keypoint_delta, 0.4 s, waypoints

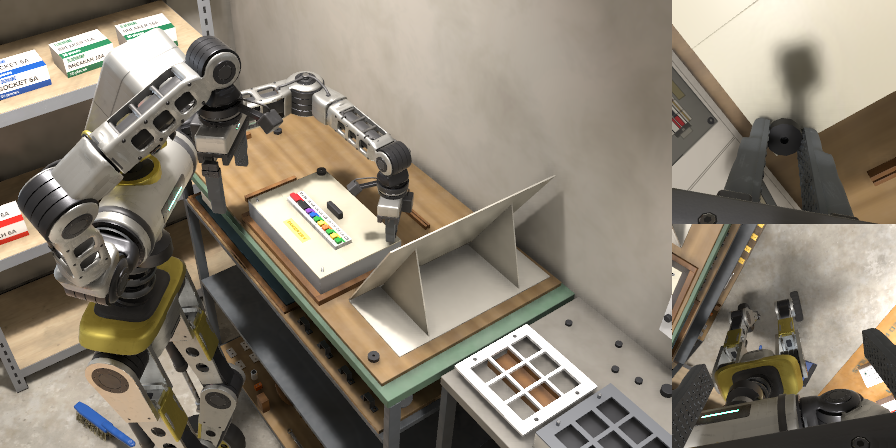R -185 748 969, 0 100 0, -19 0 -98, 110. L 95 1186 1334, 0 100 1, 22 -1 97, 22. Base. Camera 1281, -2 66 76, 100 3 0

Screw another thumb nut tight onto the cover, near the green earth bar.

R500500500 L499500500497500510503500488 B500500500
